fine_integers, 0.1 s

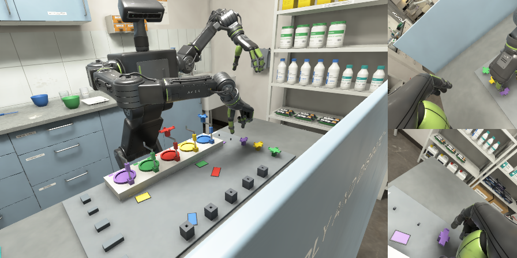R 487 119 92, 0 1 -100, -1 100 1, 34, tips 15 13 124, 15 80 125, 7 44 74, -10 40 66, -21 39 60. L 415 260 300, 0 0 -100, -100 0 0, 96, tips 15 12 123, 21 -106 124, 4 -106 125, -13 -107 122, -28 -104 102. Base. Camera 961 -511 423, -70 59 -39, 66 75 -6
48651,11944,9159,134,-31391,-141,3393,1504,1319,12423,1520,8027,12509,656,4399,7389,-967,4032,6624,-2135,3880,5971,41458,25957,30013,22217,-22183,10,9600,1503,1197,12309,2112,-10564,12424,402,-10618,12530,-1257,-10691,12154,-2816,-10436,10223,0,0,0

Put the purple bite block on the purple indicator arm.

49667,14339,7687,78,-31456,-249,3347,1509,1322,12424,1522,8038,12509,650,4400,7328,-970,4037,6627,-2105,3952,5966,41441,25909,29963,22219,-22190,13,9600,1502,1196,12309,2112,-10564,12425,402,-10617,12531,-1257,-10692,12154,-2816,-10435,10223,-2,3,1
